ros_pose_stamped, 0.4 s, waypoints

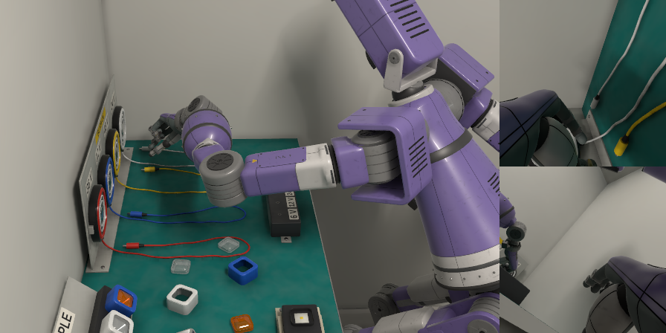R 298 -161 23, 93 16 -34, 34 6 94, 96, tips 15 -12 123, 21 106 124, 4 106 125, -13 107 122. L 721 201 74, 48 52 -70, -74 67 0, 12, tips 15 -27 124, 15 -66 125, 6 -44 75, -10 -40 66. Base. Camera -412 1272 954, 52 -68 -52, -79 -61 2
right_pose: {position: {x: 0.2978, y: -0.1609, z: 0.0226}, orientation: {x: 0.529, y: 0.626, z: 0.438, w: 0.368}}
right_gripper: {position: 0.0960}
right_thumb: {thumb_x: 0.0149, thumb_y: -0.0121, thumb_z: 0.1231}
right_index: {index_x: 0.0211, index_y: 0.1057, index_z: 0.1242}
right_middle: {middle_x: 0.0039, middle_y: 0.1064, middle_z: 0.1253}
right_ring: {ring_x: -0.0126, ring_y: 0.1068, ring_z: 0.1216}
left_pose: {position: {x: 0.7206, y: 0.2012, z: 0.0741}, orientation: {x: -0.374, y: 0.844, z: 0.155, w: 0.352}}
left_gripper: {position: 0.0123}
left_thumb: {thumb_x: 0.0147, thumb_y: -0.0273, thumb_z: 0.1241}
left_index: {index_x: 0.0151, index_y: -0.0656, index_z: 0.1253}
left_middle: {middle_x: 0.0063, middle_y: -0.0436, middle_z: 0.0746}
left_ring: {ring_x: -0.0097, ring_y: -0.0404, ring_z: 0.0664}
base: {forward: 0.0000, left: 0.0000, turn_left: 0.000}

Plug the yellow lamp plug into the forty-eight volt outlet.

right_thumb: {thumb_x: 0.0149, thumb_y: -0.0120, thumb_z: 0.1231}
right_index: {index_x: 0.0211, index_y: 0.1056, index_z: 0.1243}
right_middle: {middle_x: 0.0039, middle_y: 0.1063, middle_z: 0.1253}
right_ring: {ring_x: -0.0126, ring_y: 0.1067, ring_z: 0.1216}
left_pose: {position: {x: 0.7292, y: 0.2022, z: 0.0221}, orientation: {x: -0.374, y: 0.844, z: 0.154, w: 0.352}}
left_gripper: {position: 0.0119}
left_thumb: {thumb_x: 0.0148, thumb_y: -0.0283, thumb_z: 0.1241}
left_index: {index_x: 0.0150, index_y: -0.0649, index_z: 0.1253}
left_middle: {middle_x: 0.0062, middle_y: -0.0435, middle_z: 0.0746}
left_ring: {ring_x: -0.0097, ring_y: -0.0404, ring_z: 0.0665}
base: {forward: 0.0001, left: -0.0003, turn_left: 0.000}
